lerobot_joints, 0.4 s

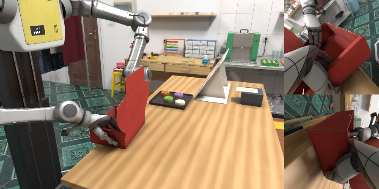R joints 14 41 -61 106 5 -24 -33, 534 -109 879, 74 2 -67, -7 100 -5, 16, tips 16 37 135, 25 70 136, 6 67 136, -11 63 131. L joints 66 45 -113 103 59 -10 -9, 513 96 870, 10 0 -100, 6 100 0, 66, tips 12 -10 134, 25 -92 135, 6 -91 135, -12 -92 131. Torso joints 914. Base. Camera 943 -759 1366, -38 85 -35, 91 41 -1
{"right_j1.pos": 13.6, "right_j2.pos": 40.5, "right_j3.pos": -60.6, "right_j4.pos": 106.0, "right_j5.pos": 5.3, "right_j6.pos": -24.2, "right_j7.pos": -32.9, "right_grip.pos": 15, "right_thumb_x.pos": 16.2, "right_thumb_y.pos": 36.6, "right_thumb_z.pos": 134.6, "right_index_x.pos": 25.3, "right_index_y.pos": 69.7, "right_index_z.pos": 135.6, "right_middle_x.pos": 6.3, "right_middle_y.pos": 67.3, "right_middle_z.pos": 135.5, "right_ring_x.pos": -11.4, "right_ring_y.pos": 63.3, "right_ring_z.pos": 131.3, "left_j1.pos": 65.7, "left_j2.pos": 45.2, "left_j3.pos": -112.6, "left_j4.pos": 103.0, "left_j5.pos": 58.9, "left_j6.pos": -10.0, "left_j7.pos": -8.6, "left_grip.pos": 64, "left_thumb_x.pos": 11.9, "left_thumb_y.pos": -9.7, "left_thumb_z.pos": 134.2, "left_index_x.pos": 24.8, "left_index_y.pos": -92.2, "left_index_z.pos": 135.4, "left_middle_x.pos": 6.3, "left_middle_y.pos": -91.4, "left_middle_z.pos": 135.4, "left_ring_x.pos": -11.7, "left_ring_y.pos": -91.9, "left_ring_z.pos": 131.2, "t1.pos": 914.1, "forward.pos": 0.0, "left.pos": 0.0, "turn_left.pos": 0.0}

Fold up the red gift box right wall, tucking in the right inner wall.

{"right_j1.pos": 13.9, "right_j2.pos": 41.3, "right_j3.pos": -60.7, "right_j4.pos": 105.8, "right_j5.pos": 7.4, "right_j6.pos": -21.9, "right_j7.pos": -32.2, "right_grip.pos": 0, "right_thumb_x.pos": 16.5, "right_thumb_y.pos": 42.3, "right_thumb_z.pos": 133.7, "right_index_x.pos": 25.2, "right_index_y.pos": 66.8, "right_index_z.pos": 134.7, "right_middle_x.pos": 6.7, "right_middle_y.pos": 65.6, "right_middle_z.pos": 134.6, "right_ring_x.pos": -11.4, "right_ring_y.pos": 62.7, "right_ring_z.pos": 131.8, "left_j1.pos": 65.2, "left_j2.pos": 44.5, "left_j3.pos": -112.7, "left_j4.pos": 102.4, "left_j5.pos": 58.1, "left_j6.pos": -11.8, "left_j7.pos": -8.4, "left_grip.pos": 61, "left_thumb_x.pos": 12.2, "left_thumb_y.pos": -9.8, "left_thumb_z.pos": 134.2, "left_index_x.pos": 26.8, "left_index_y.pos": -86.1, "left_index_z.pos": 136.4, "left_middle_x.pos": 6.3, "left_middle_y.pos": -92.0, "left_middle_z.pos": 135.4, "left_ring_x.pos": -11.7, "left_ring_y.pos": -92.1, "left_ring_z.pos": 131.2, "t1.pos": 913.3, "forward.pos": 0.0, "left.pos": 0.0, "turn_left.pos": 0.0}
